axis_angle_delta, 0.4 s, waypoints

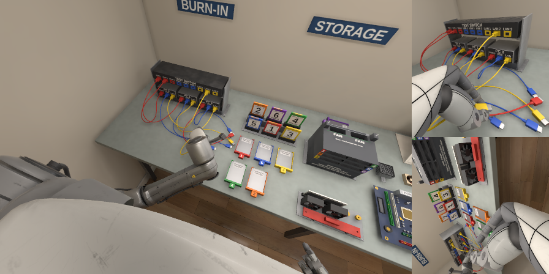R 230 -224 199, 62 71 32, 49 -4 -87, 9, tips 16 33 135, 16 68 135, 7 47 80, -11 44 71. L 525 182 90, 36 -24 -90, -60 -80 -2, 0, tips 17 -41 133, 16 -66 137, 7 -49 67, -11 -47 60. Base. Head 22 55. Camera 118 27 746, 53 22 -82, 38 -93 0

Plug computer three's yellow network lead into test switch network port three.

right position: 0.0 0.0 0.0; rotation: -0.87 0.24 -0.43 0.1; gripper: 0.9; thumb: 0.0 0.0 -0.1; index: 0.0 0.0 0.0; middle: 0.0 0.0 0.0; ring: 0.0 0.0 0.0
left position: -4.4 -1.1 -4.3; rotation: -0.31 -0.30 -0.90 15.0; thumb: 0.4 -3.4 -1.7; index: 0.9 4.3 -2.3; middle: 0.0 0.0 0.0; ring: 0.0 0.0 0.0
base: 0.0 0.0 0.0
